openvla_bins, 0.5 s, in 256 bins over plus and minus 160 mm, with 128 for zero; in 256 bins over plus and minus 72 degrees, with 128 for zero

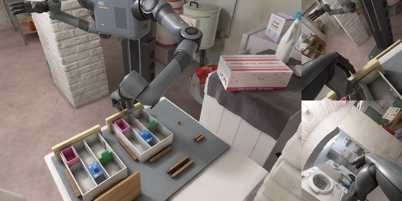R -707 -515 1152, 4 56 -83, -100 -1 -6, 96, tips 17 -13 122, 29 106 124, 6 107 125, -18 107 121. L -104 41 864, 2 78 62, 62 48 -62, 27, tips 17 -25 124, 25 -68 125, 6 -68 124, -13 -41 65. Base. Camera 646, 0 -78 -62

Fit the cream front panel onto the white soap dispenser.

128 128 128 128 128 128 255 128 128 128 128 128 128 128 128 128 128 128 128 131 98 108 128 128 128 132 128 139 128 129 117 128 128 117 128 128 128 129 128 128 128
